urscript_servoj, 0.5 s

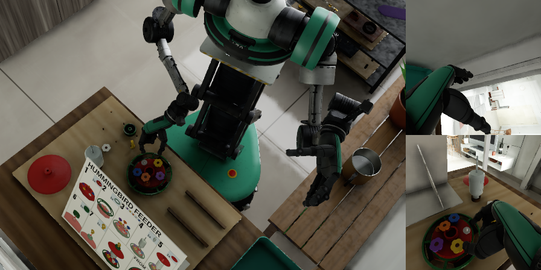R joints 2 23 -44 116 -31 -86 124, 423 -120 103, 53 23 -81, 42 -91 1, 25, tips 15 19 124, 16 74 126, 6 43 69, -10 40 61, -21 39 55. L joints 51 23 12 121 24 -88 110, 529 323 673, 83 -55 11, -55 -78 31, 96, tips 15 12 123, 21 -106 124, 4 -106 125, -13 -107 122, -28 -104 102. Torso joints 376. Base. Camera 1011 224 1628, -43 -13 -89, -47 88 10
servoj([0.0396, 0.4101, -0.7672, 2.0215, -0.5394, -1.5072, 2.1650]) # right
rq_move(188) # right
set_thumb([0.015, 0.019, 0.124]) # right
set_index([0.016, 0.074, 0.126]) # right
set_middle([0.006, 0.043, 0.069]) # right
set_ring([-0.010, 0.040, 0.061]) # right
set_little([-0.021, 0.039, 0.055]) # right
servoj([0.8840, 0.4017, 0.2111, 2.1033, 0.4190, -1.5334, 1.9212]) # left
rq_move(0) # left
set_thumb([0.015, 0.012, 0.123]) # left
set_index([0.021, -0.106, 0.124]) # left
set_middle([0.004, -0.106, 0.125]) # left
set_ring([-0.013, -0.107, 0.122]) # left
set_little([-0.028, -0.104, 0.102]) # left
set_torso([0.376])
set_base([0.000, 0.000, 0.0000])

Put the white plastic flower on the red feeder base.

servoj([-0.1418, 0.6814, -0.5331, 2.0626, -0.4782, -1.2373, 2.4043]) # right
rq_move(185) # right
set_thumb([0.015, 0.018, 0.124]) # right
set_index([0.015, 0.075, 0.126]) # right
set_middle([0.006, 0.043, 0.074]) # right
set_ring([-0.009, 0.039, 0.064]) # right
set_little([-0.022, 0.039, 0.059]) # right
